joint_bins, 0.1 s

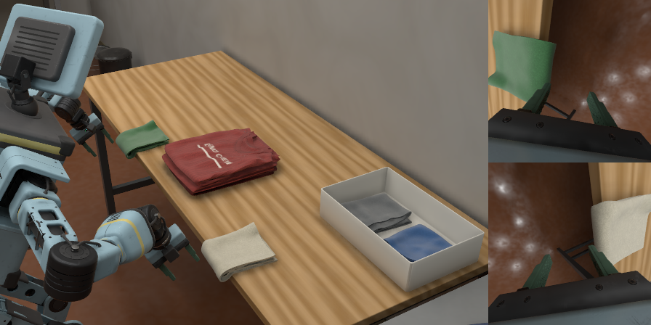R joints 84 94 -72 140 54 -60 -32, 397 -392 22, 45 -2 -89, 89 -2 45, 70. L joints 83 91 -70 138 54 -61 -34, 414 379 21, 46 -1 -89, -89 1 -46, 70. Torso joints 353. Base. Camera -53 -1569 1085, 41 76 -51, 87 -49 -2

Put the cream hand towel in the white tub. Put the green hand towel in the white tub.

122 128 119 129 96 137 147 163 121 129 120 130 98 139 146 162 128 128 128 128
